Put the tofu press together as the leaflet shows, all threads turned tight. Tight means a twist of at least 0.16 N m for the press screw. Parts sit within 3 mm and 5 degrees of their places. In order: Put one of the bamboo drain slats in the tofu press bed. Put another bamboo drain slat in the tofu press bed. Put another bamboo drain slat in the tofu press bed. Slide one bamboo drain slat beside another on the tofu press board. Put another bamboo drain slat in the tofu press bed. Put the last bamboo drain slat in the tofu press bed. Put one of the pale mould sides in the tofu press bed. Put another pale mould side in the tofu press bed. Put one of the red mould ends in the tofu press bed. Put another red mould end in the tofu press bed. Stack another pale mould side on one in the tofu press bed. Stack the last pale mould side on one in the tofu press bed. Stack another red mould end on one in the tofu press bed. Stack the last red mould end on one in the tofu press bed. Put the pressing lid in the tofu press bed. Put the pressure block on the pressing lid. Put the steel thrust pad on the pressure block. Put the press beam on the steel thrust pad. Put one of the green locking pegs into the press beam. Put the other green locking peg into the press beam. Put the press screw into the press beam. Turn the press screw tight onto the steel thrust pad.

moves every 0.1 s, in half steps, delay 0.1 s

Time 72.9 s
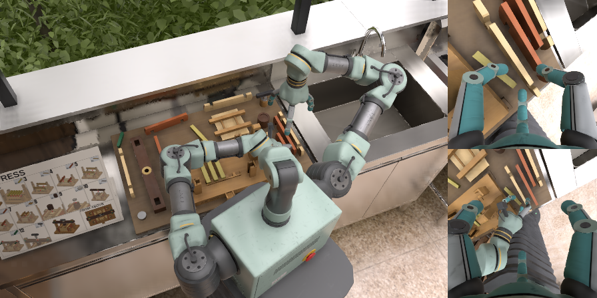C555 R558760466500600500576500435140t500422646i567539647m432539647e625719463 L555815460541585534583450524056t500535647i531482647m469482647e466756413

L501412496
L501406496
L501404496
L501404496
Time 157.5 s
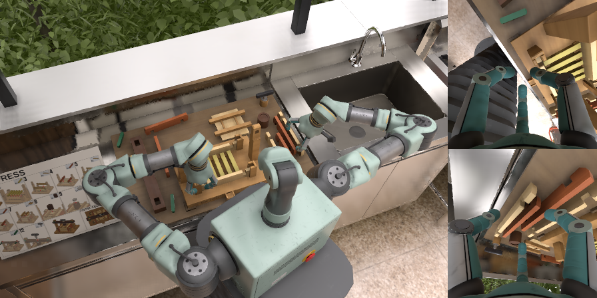C555 R576813481476593526409488460084t500450647i543525647m457525647e653747435 L478794416499600506466494594031t500523647i520488647m479488646e415742383

R507516504504512503500 L392434407496500499500
L392436407496500499500
L394436408496500499500
R499498496500500500500 L394436408496500501500
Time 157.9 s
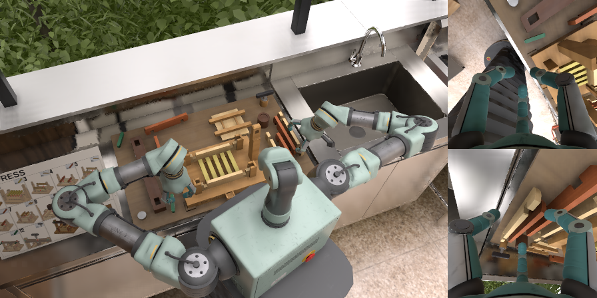C555 R577815482476593529407488464084t500450647i543525647m457525647e653747434 L462784402499600505466495594031t500523647i520488647m479488646e403735363

L394434408496500501500
L394434408496500501500
R500496498 L394434410496500499500
L394436410496500499500
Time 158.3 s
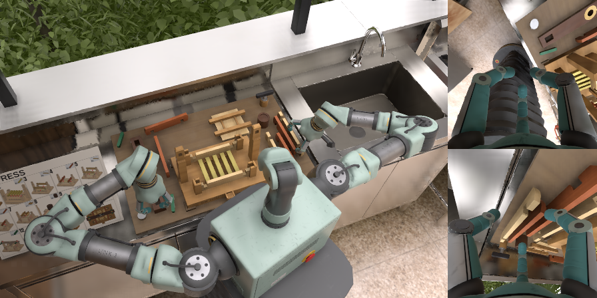C555 R577815482476593529407487464084t500450647i543525647m457525647e653747435 L445775388499600503466497594031t500523647i520488647m479488646e397728338

L394436410496500499500
L394436408496500499500
L398436410496500499500
L412446421
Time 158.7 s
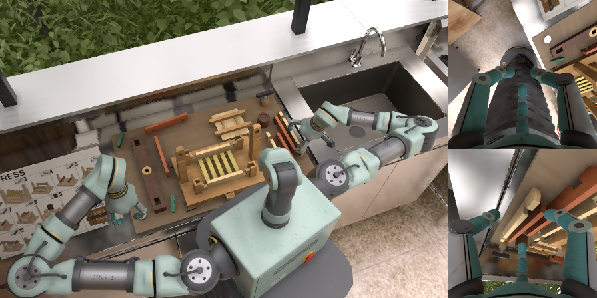C555 R577815482476593529407487464084t500450647i543525647m457525647e653747435 L431766376500600501466499594031t500523647i520488647m479488646e396725320

L431456439
L457472461
hold
hold
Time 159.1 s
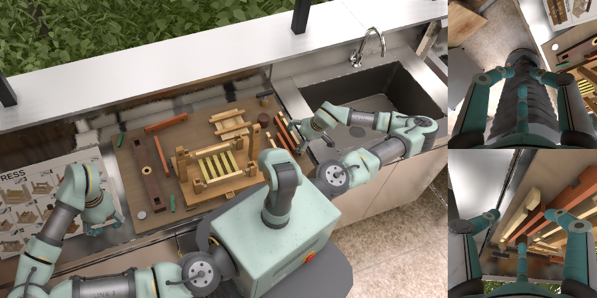C555 R577815482476593529407487464084t500450647i543525647m457525647e653747435 L420760367500600500466500594031t500523647i520488647m479488646e399724304

hold
L500498498
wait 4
R500496500 L502498498
hold
hold
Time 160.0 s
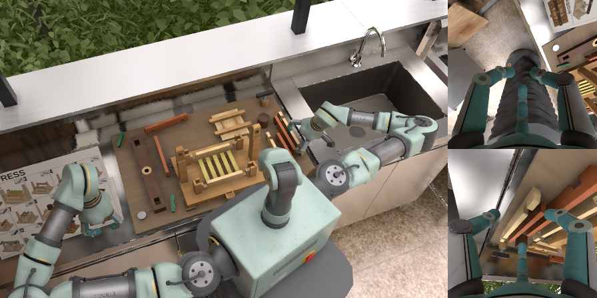C555 R577815482476593529407487464084t500450647i543525647m457525647e653747435 L420759367500600500466500594031t500523647i520488647m479488646e399723304

hold
L500498498
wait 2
R501516496
R501532494e496492509
R501546494e493486517
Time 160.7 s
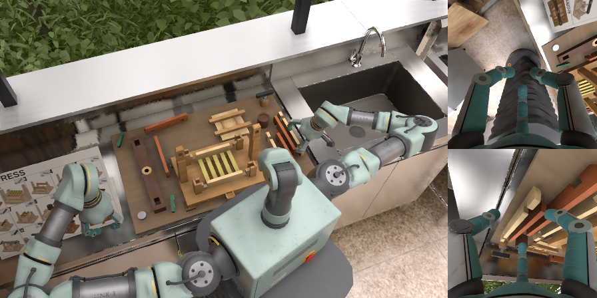C555 R577816482476593529407488464084t500450647i543525647m457525647e653747435 L420759367500600500466500594031t500523647i520488647m479488646e399723304

R500546498502498502500e490480520
R499536504e486486522
R496522511
R492508519500500500500
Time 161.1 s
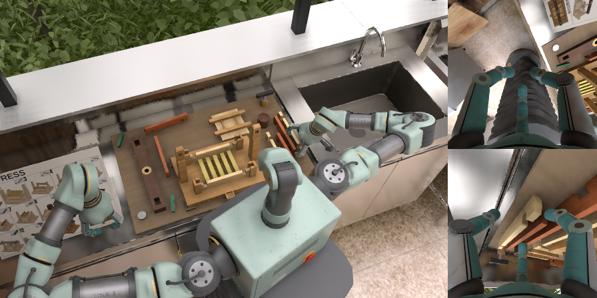C555 R577823482476593529408487464084t500450647i543525647m457525647e652744438 L420760367500600500466500594031t500523647i520488647m479488646e399723304

R491502525
R489500526
R489498526
R489496526
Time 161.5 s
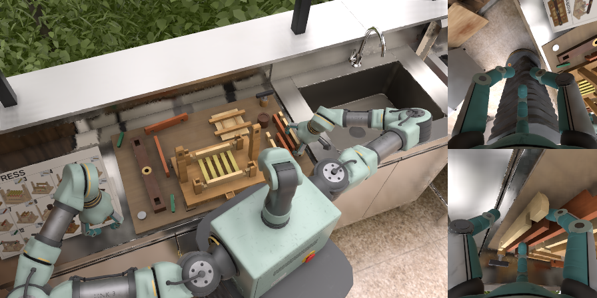C555 R575824486476593528408487464084t500450647i543525647m457525647e649744442 L420759367500600500466500594031t500523647i520488647m479488646e399723304

R489496526i500500499
R491496527
R490496529
R490496529
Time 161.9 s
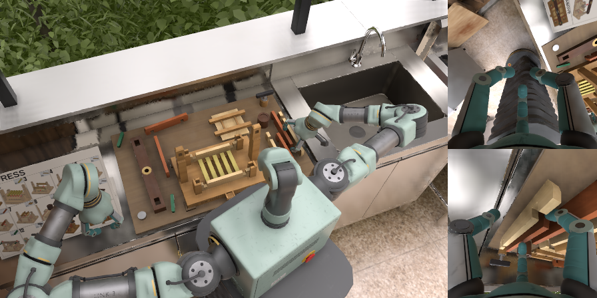C555 R574823490476593528408487464084t500450647i544525646m457525647e647743445 L420759367500600500466500594031t500523647i520488647m479488646e399723304

R491498527i500500501
R489498526
R489498526
R489496526i499499500
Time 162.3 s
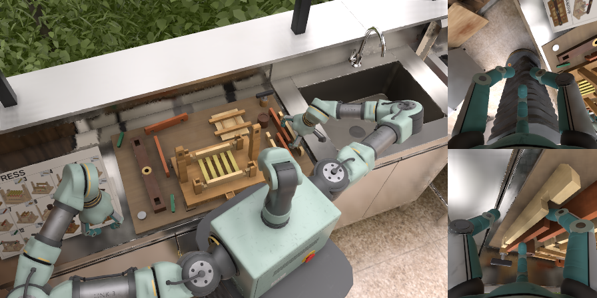C555 R572824494476593528408487464085t500450647i545526647m457525647e644743448 L420759367500600500466500594031t500523647i520488647m479488646e399723304

R491496525i498499500
hold
hold
R500492498i499500500
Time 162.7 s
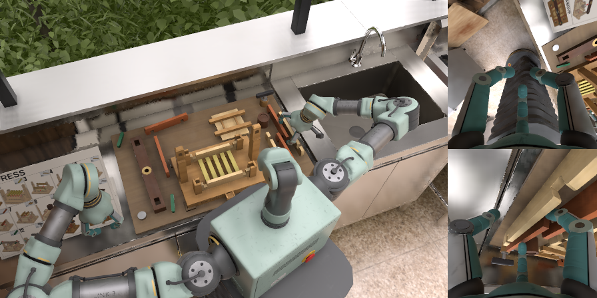C555 R571823498476593528408487464084t500450647i544525647m457525647e642742450 L420759367500600500466500594031t500523647i520488647m479488646e399723304

R501484494
R501470494
R500458498
R500452500
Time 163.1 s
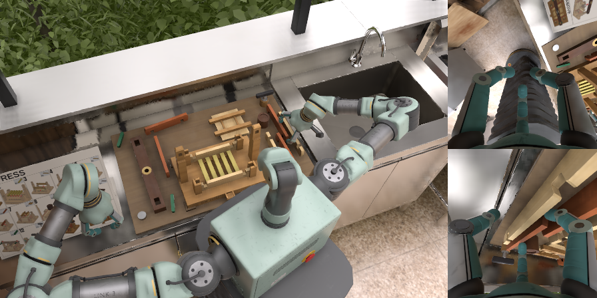C555 R571822498476593529408487464084t500450647i543525647m457525647e643742450 L420759367500600500466500594031t500523647i520488647m479488646e399723304

R500454502
hold
R500480500
hold
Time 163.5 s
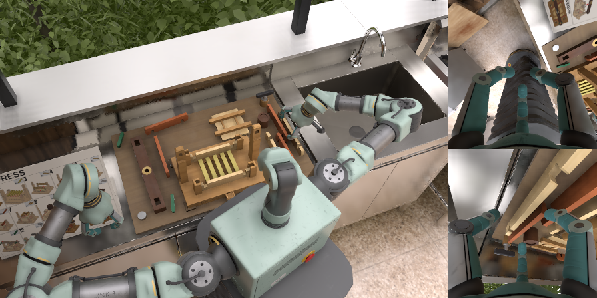C555 R571816498476593529408487464084t500450647i543525647m457525647e644742448 L420759367500600500466500594031t500523647i520488647m479488646e399723304

R500494498
hold
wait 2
R497480485496500497500t500508500i493496500m507496500
R492464468491500492500t500512500i490494500m510494500
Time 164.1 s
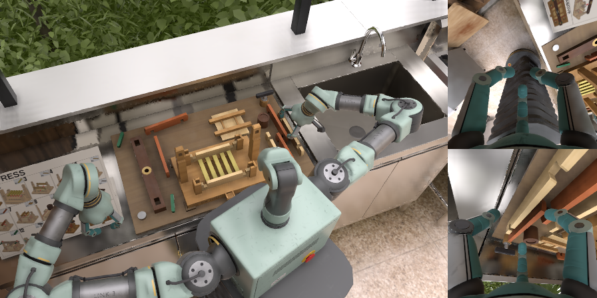C555 R571815498476593529408487464084t500450647i543525647m457525647e644742448 L420759367500600500466500594031t500523647i520488647m479488646e399723304

R483454440481498484500t500512500i490494500m510494500
R477460412472498476500t500512500i489494500m511494500
R472492395465498471500t500512500i489494500m511494500
R471524390463498468500t500512500i489493500m511494500e434480564 Le500500502
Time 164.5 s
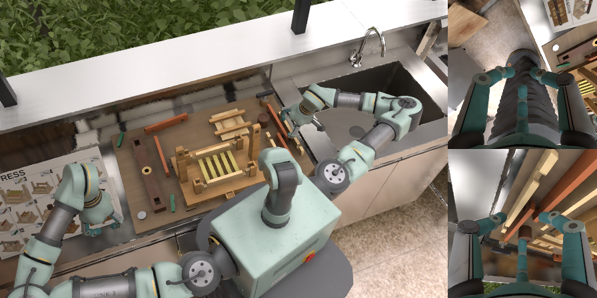C555 R568809489483597519407491464055t500465647i531518647m469518647e641740452 L420759367500600500466500594031t500523647i520488647m479488646e399723304

R474546403467498471500t500504499i494496498m506496498
R482548425474498476500t500513495i483490492m518490492
R491534451t500504499i495497498m505497498
R497518473491500494500t500511497i488493495m512493495
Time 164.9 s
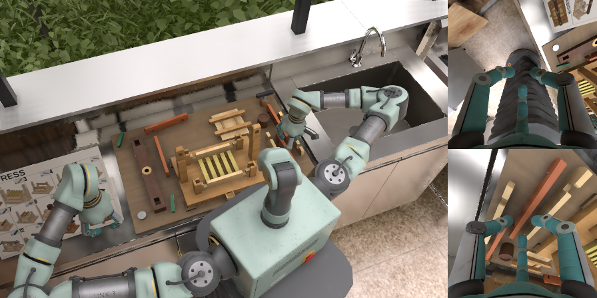C555 R565815475498600503407499464025t500478644i517510643m483510643e632738460 L419760367500600500466500594031t500523647i520488647m479488646e399723304

Rt500496503i506503504m494504504
R501500496498500500500
hold
hold
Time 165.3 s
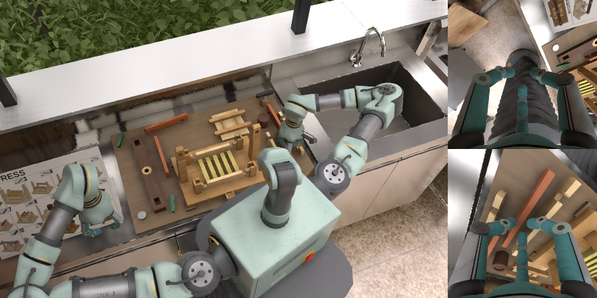C555 R565817473500600500407500464026t500478646i518510645m483510645e631738460 L420759367500600500466500594031t500523647i520488647m479488646e399723304

hold
R500498498m499500500
hold
hold
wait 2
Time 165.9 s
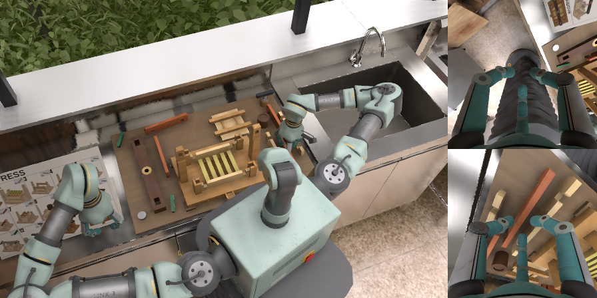C555 R565817473500600500407500464033t500476647i521512646m479512647e631738461 L420759367500600500466500594031t500523647i520488647m479488646e399723304

hold
R501510496
R501522496t500505500i497498500m504498500
R501532496t500506500i496498500
R503534496i496498500m504497500
R500524498t500506500i496498500m504497500
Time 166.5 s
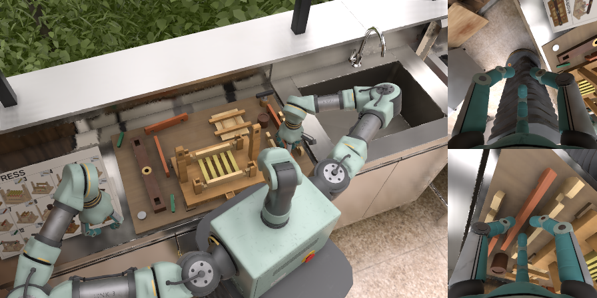C555 R565821472500600500407500464026t500480647i519510647m482511647e630739461 L420759367500600500466500594031t500523647i520488647m479488646e399723304

Ri496498500m504497500
Ri496498500m504498500
Rt500503498i497498498m504498498
Rt500506496i494496496m507496496
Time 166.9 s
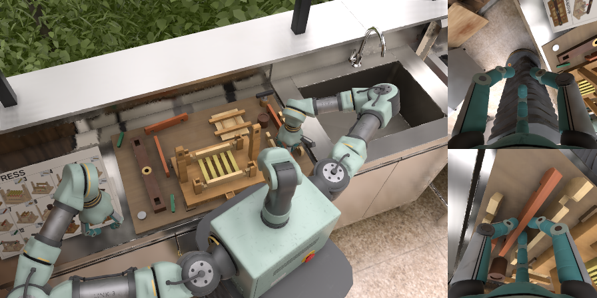C555 R564823472500600500407500464018t500483647i515509647m485509647e630740462 L420759367500600500466500594031t500523647i520488647m479488646e399723304

Rt500507496i494495496m507495496
Rt500509497i494495497m506494497
Rt500508497m503494498
R502494498i497495498
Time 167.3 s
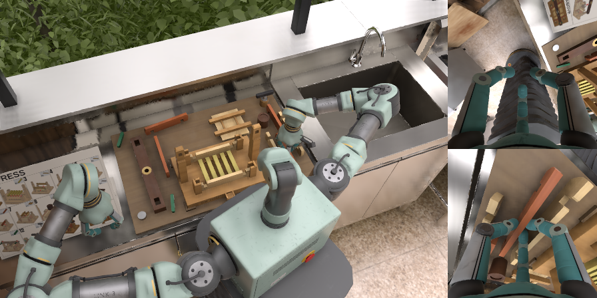C555 R564823472500600500407500464012t500484646i511508644m490508645e630740462 L420759367500600500466500594031t500523647i520488647m479488646e399723304

R502480498i495495498m505495497
R500458498
R500428498
R500404498
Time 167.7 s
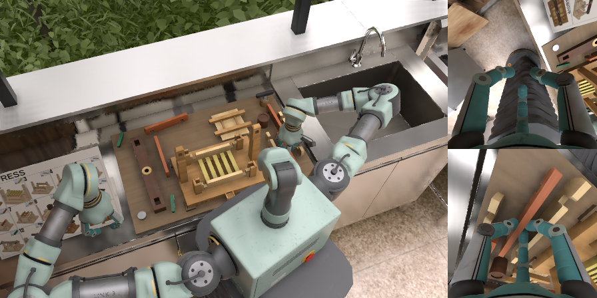C555 R565820473500600500407500464011t500484647i509508645m491508645e631739461 L420759367500600500466500594031t500523647i520488647m479488646e399723304

R501388496i498496498m502495498
R501380496
R499374496t500507497i499496498m500496498
R495374497t500506497m501496498e498462500
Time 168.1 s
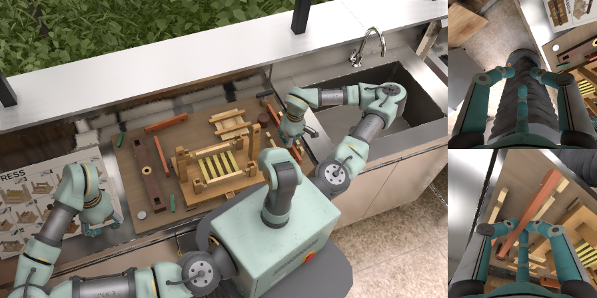C555 R565804472500600500407500464010t500484647i509508644m492508644e633735459 L420759367500600500466500594031t500523647i520488647m479488646e399723304

R483372493500500498500e482450511
R469374490501500496500t500507496i498496498m503496498
R448376484502500492500t500508496m503495498
R427382479502500490500i497496498
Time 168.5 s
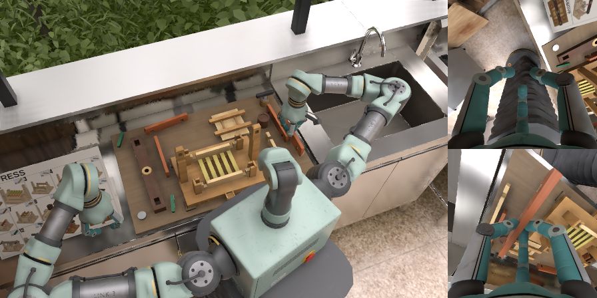C555 R562785472501600501407501464010t500484646i509508644m491508644e630727461 L420759367500600500466500594031t500523647i520488647m479488646e399723304

R409388474504502489500t500508497
R396394471505502487500
R386404467505502485500
R378416466505502485500
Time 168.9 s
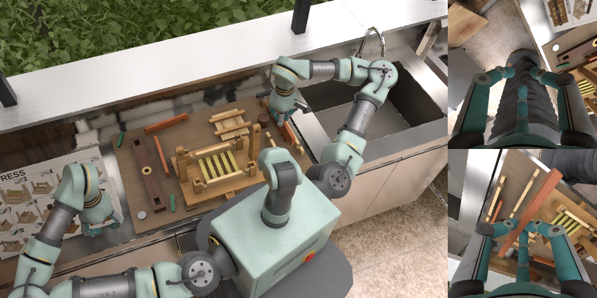C555 R548768469507600503407507465010t500484647i508508644m492508644e612713468 L420760367500600500466500594031t500523647i520488647m479488646e399723304

R371432464505502485500
R367450463507502485500e324426512
R371482464507500485500 L502498498
R382518468507500485500
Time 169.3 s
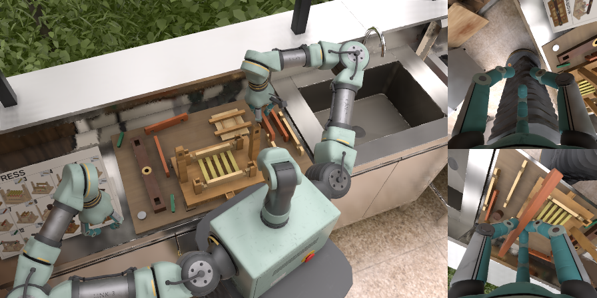C555 R529758464516599506407517466010t500484647i508508644m492508644e586701471 L419760367500600500466500594031t500523647i520488647m479488646e399723304

R413560475
R446592485
R477610493500500498500
R495618497
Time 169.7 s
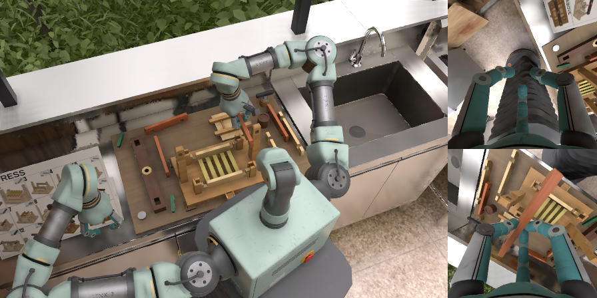C555 R515766460522597508409523467010t500484647i508508644m492508644e570706474 L419760367500600500466500594031t500523647i520488647m479488646e399723304

R502620498
R502622498
R502620498
R502618498
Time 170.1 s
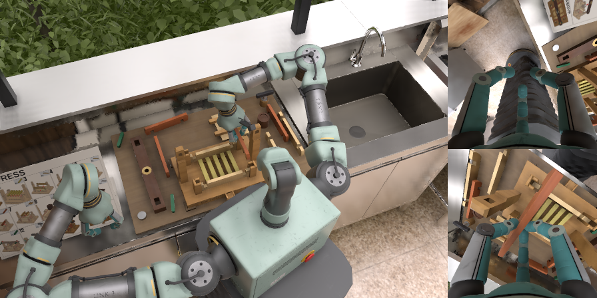C555 R514785460522597508409523467010t500484647i508508644m492508644e567718478 L420760367500600500466500594031t500523647i520488647m479488646e399723304

R504604499i499495498
R504586499
R504556499
hold
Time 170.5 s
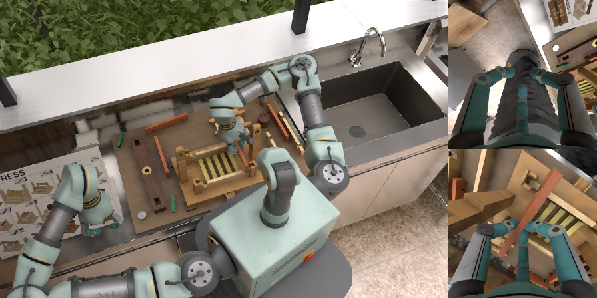C555 R514801460522597508409523466010t500484647i508508644m492508644e566728479 L419760367500600500466500594031t500523647i520488647m479488646e399723303

hold
hold
R502498498
hold
hold
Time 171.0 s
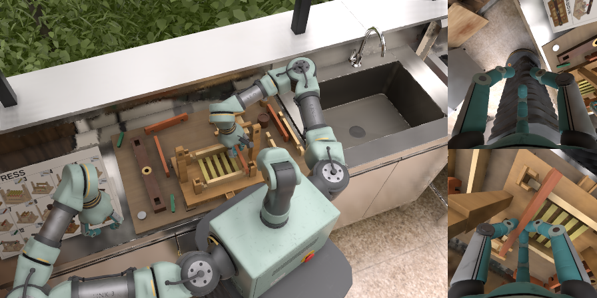C555 R515804460522597508409523466010t500484647i508508644m492508644e566729480 L419760367500600500466500594031t500523647i520488647m479488646e399723303

hold
hold
R504498501
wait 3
R504506499
R505516497502502500500
R505524497
R503526496
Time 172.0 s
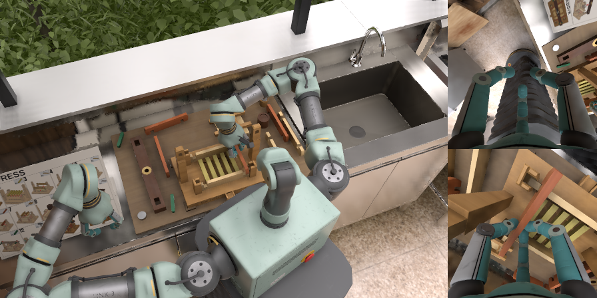C555 R515805460522597508409523467010t500484647i508508644m492508644e566731480 L419760367500600500466500594031t500523647i520488647m479488646e399723304

R502528498
R502530498
R504530499
R504528499
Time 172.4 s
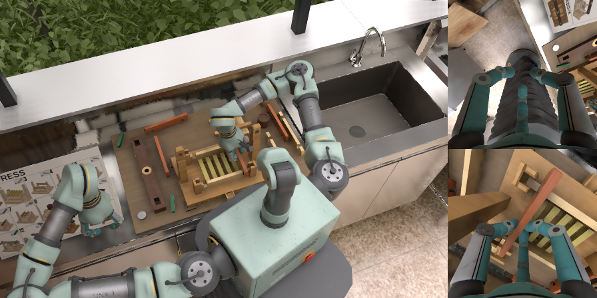C555 R515810460522597508408523468010t500484647i508508644m492508644e565734480 L419760367500600500466500594031t500523647i520488647m479488646e399723304

R504532501
R506536501
R506530501
hold
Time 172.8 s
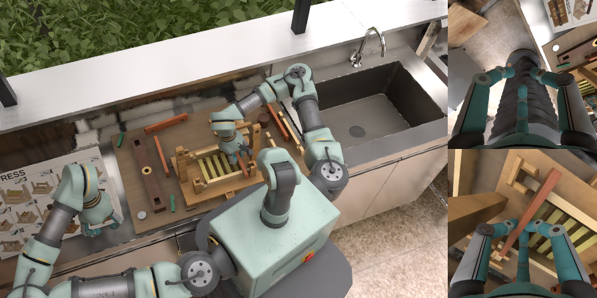C555 R515815460522597508408523467010t500484647i508508643m492508644e565738480 L419760367500600500466500594031t500523647i520488647m479488646e399723303

hold
R504502499
hold
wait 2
R502498500
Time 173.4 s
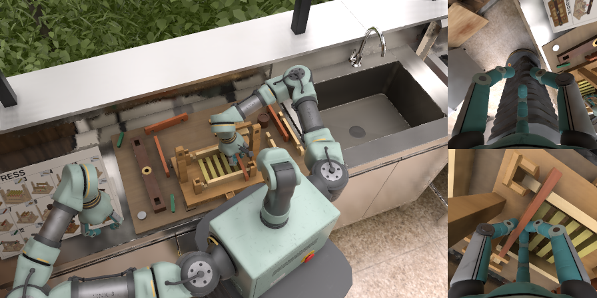C555 R515816460522597508408523467010t500484647i508508643m493508644e565738480 L419760367500600500466500594031t500523647i520488647m479488646e399723304

hold
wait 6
Rt500506497i499497499m500496499 L507494516500494500500t500501500i501499500
Rt500502499i500499500m500499500 L511496535500486500500
Rt500499500i501500500m499500500 L519514567500472500500
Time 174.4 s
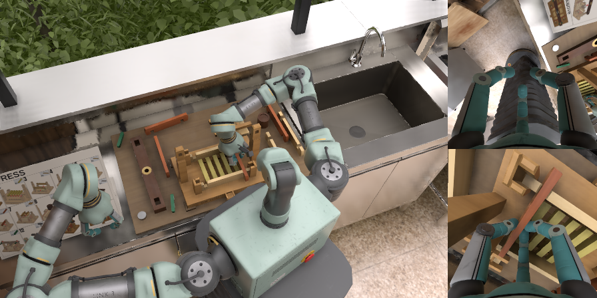C555 R515816460522597508408523467010t500484647i508508643m493508644e565738480 L420759367500600500465500594032t500524647i521488647m479488646e399723304

Rt500498500i502501500m498501500 L524538593500460500500
Rt500497500i504502500m497502500 L531558610500452500500
Rt500495500i505503501m495503501 L531568620500448500500
R504488499t500494500i508503502m492503502 L533570623500446500500
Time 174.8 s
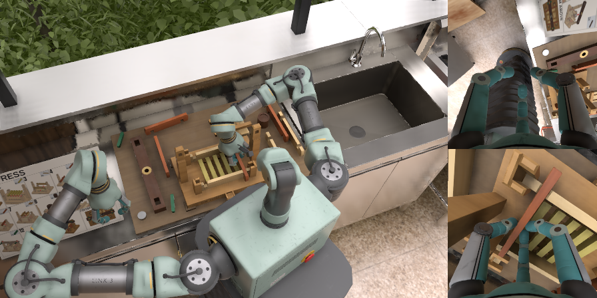C555 R515817460522597508408523467015t500481647i510509643m491509644e565738480 L423765381500600499447500585033t500524647i521488647m479488646e397724316

R505478497t500496499i507502502m492502502 L533570623500446500500
R505462497t500498500i506501502m493501502 L533570621502444500500
R505448497i504501502 L533570621502446500500
R504424499m497500501 L533570621502446500500
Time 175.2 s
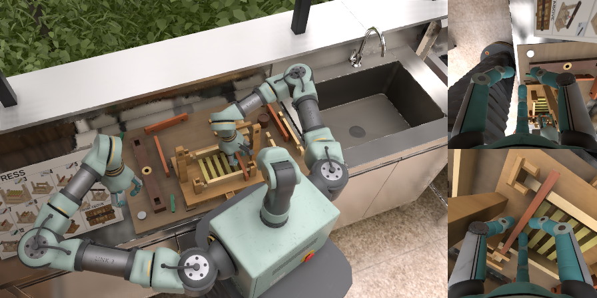C555 R515812460522597509408523467029t500476647i518512646m482512646e565735480 L428778402500600499423501563033t500524647i521487647m479488646e397731341

R502400498i502500501 L533570621502446500500
R502382498 L533570621500446502500
R502374498 L533572621502446502500
R507370497500496500500 L531570622502446502500
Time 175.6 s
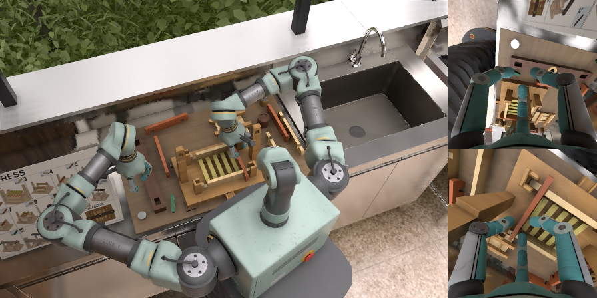C555 R515797460522597509408523467031t500476647i520512647m480511646e567725479 L432789422500600499408501539033t500524647i521487647m479488646e402739360

R513368498498492502500 L531572620502446500500
R527370499495482503500 L531570620502446500500
R542378502493472505500 L531570620502446500500
R560396506493462505500 L533570621502446500500
